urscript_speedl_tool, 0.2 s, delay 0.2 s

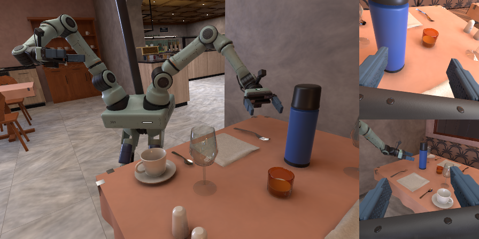R -413 8 808, 98 7 -21, -19 -22 -96, 94. L 304 245 712, -2 30 -95, -100 2 2, 94. Camera 1156, -2 34 94, 100 7 0

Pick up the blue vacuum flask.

speedl(in_tool([0.000, 0.000, 0.000, 0.00, 0.00, 0.00]), a=5) # right
rq_move(0) # right
speedl(in_tool([-0.007, -0.072, -0.034, 0.18, 0.09, -0.09]), a=5) # left
rq_move(0) # left
